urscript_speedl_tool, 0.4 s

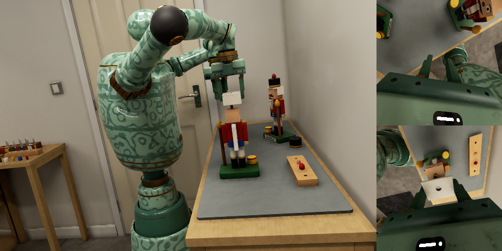R 129 150 979, 0 100 0, 98 0 -19, 61. L 110 167 1158, 0 100 0, -82 0 -57, 33. Base. Camera 1255, -4 23 97, 99 15 0

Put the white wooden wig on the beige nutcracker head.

speedl(in_tool([0.023, -0.008, 0.022, 0.00, 0.00, 0.00]), a=5) # right
rq_move(136) # right
speedl(in_tool([0.000, 0.000, 0.000, 0.00, 0.00, 0.00]), a=5) # left
rq_move(177) # left
set_base([0.000, 0.000, 0.000])
